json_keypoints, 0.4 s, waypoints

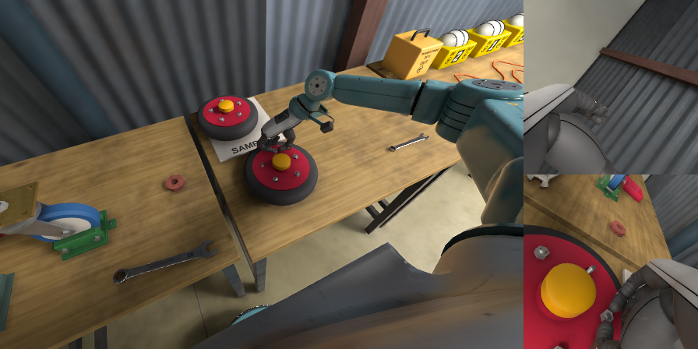R 513 -253 54, -1 -1 -100, 35 94 -1, 7, tips 18 31 107, 18 63 108, 6 43 74. L 434 438 631, 100 -9 2, -8 -96 -26, 96, tips 15 12 123, 21 -106 124, 4 -106 125. Base. Head -25 54. Camera 134 -31 534, 53 -25 -81, -42 -91 0
{"right": {"points": [513.6, -252.3, 174.2, 508.2, -265.8, 54.3, 517.7, -240.6, 54.1], "thumb": [18.0, 31.4, 106.6], "index": [17.7, 63.3, 107.8], "middle": [6.5, 43.3, 74.0]}, "left": {"points": [314.3, 448.4, 628.3, 429.3, 382.2, 616.2, 438.3, 493.9, 646.1], "thumb": [15.1, 11.9, 123.1], "index": [21.2, -105.6, 124.3], "middle": [4.1, -106.2, 125.3]}, "base": [0.0, 0.0, 0.000], "head": [-0.438, 0.941]}

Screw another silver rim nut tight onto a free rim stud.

{"right": {"points": [512.1, -250.7, 175.3, 518.2, -262.0, 55.2, 505.6, -239.4, 55.3], "thumb": [18.0, 32.2, 106.6], "index": [17.8, 61.5, 107.8], "middle": [6.5, 43.3, 74.1]}, "left": {"points": [314.5, 448.6, 628.2, 429.5, 382.4, 616.0, 438.5, 494.1, 645.9]}}
